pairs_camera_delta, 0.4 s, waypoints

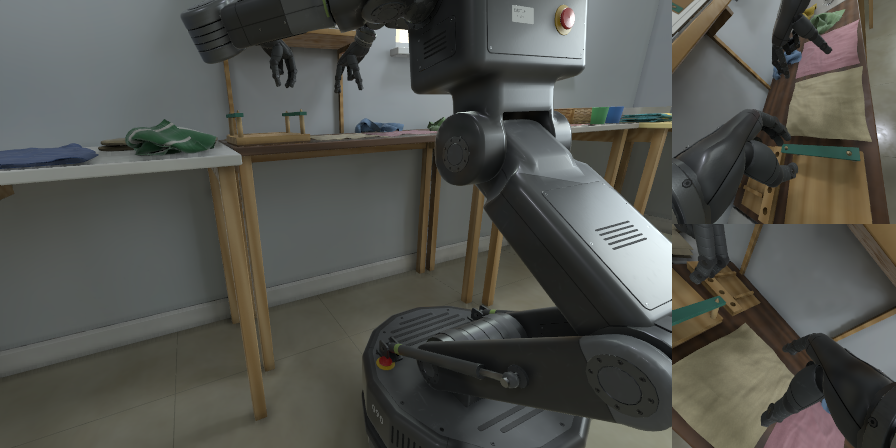R 42 -457 1062, 3 95 33, -63 -23 74, 96, tips 15 -12 123, 23 102 126, 6 106 125, -10 40 66, -21 39 60. L -159 -433 968, 3 95 32, -51 29 -81, 35, tips 15 -22 125, 24 -72 126, 6 -72 125, -10 -40 66, -21 -40 59. Base. Camera 848, -3 -95 -32

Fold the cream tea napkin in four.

R: position x=+1 y=+0 z=+2 rotation rx=+0.1 ry=-0.7 rz=-0.3 thumb thumb_x=+1 thumb_y=+0 thumb_z=+0 index index_x=+0 index_y=+4 index_z=-1 middle middle_x=+0 middle_y=+0 middle_z=+0 ring ring_x=+0 ring_y=+0 ring_z=-1 little little_x=+0 little_y=+0 little_z=-1 | L: position x=+1 y=-1 z=+1 rotation rx=+0.0 ry=+0.0 rz=-0.1 grip=-1 thumb thumb_x=+0 thumb_y=+0 thumb_z=+0 index index_x=+0 index_y=+0 index_z=+0 middle middle_x=+0 middle_y=+0 middle_z=+0 ring ring_x=+0 ring_y=-1 ring_z=+0 little little_x=-1 little_y=+0 little_z=+0 | base forward=-20 left=-68 turn_left=+0.0
